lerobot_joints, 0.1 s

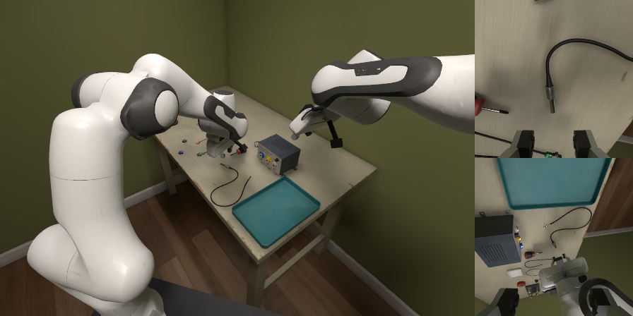R joints 24 0 4 117 29 50 -40, 564 -31 318, 6 45 -89, -79 56 24, 65. L joints 2 26 7 110 -4 45 78, 678 268 97, -1 0 -100, -92 39 1, 36. Camera -81 21 725, 75 19 -64, 25 -97 0
{"right_j1.pos": 24.0, "right_j2.pos": 0.0, "right_j3.pos": 4.4, "right_j4.pos": 116.9, "right_j5.pos": 29.0, "right_j6.pos": 50.3, "right_j7.pos": -39.8, "right_grip.pos": 81, "left_j1.pos": 2.3, "left_j2.pos": 25.8, "left_j3.pos": 6.6, "left_j4.pos": 110.0, "left_j5.pos": -4.0, "left_j6.pos": 44.9, "left_j7.pos": 78.4, "left_grip.pos": 45}

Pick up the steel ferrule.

{"right_j1.pos": 24.1, "right_j2.pos": 0.5, "right_j3.pos": 4.7, "right_j4.pos": 117.3, "right_j5.pos": 31.4, "right_j6.pos": 48.5, "right_j7.pos": -44.9, "right_grip.pos": 77, "left_j1.pos": 3.8, "left_j2.pos": 29.5, "left_j3.pos": 5.2, "left_j4.pos": 109.6, "left_j5.pos": -4.1, "left_j6.pos": 41.2, "left_j7.pos": 83.7, "left_grip.pos": 41}
